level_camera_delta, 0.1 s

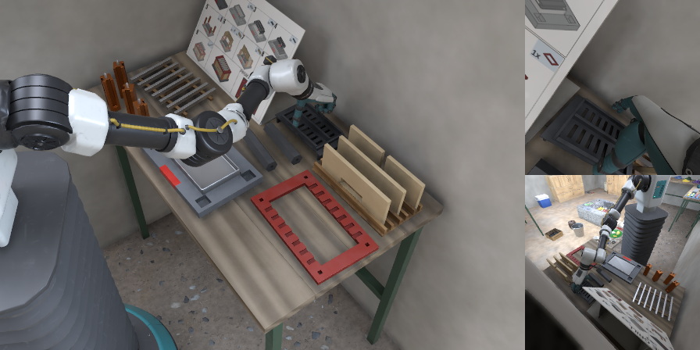R 140 1001 1087, 0 100 0, 81 0 59, 96, tips 15 -12 123, 24 106 124, 6 106 125, -10 40 66, -21 39 59. Base. Camera 1071, 0 76 65, 100 0 0

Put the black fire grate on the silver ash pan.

R501503500500500500500t500500500i500500500m500500500r500500500l500500500 B500500500
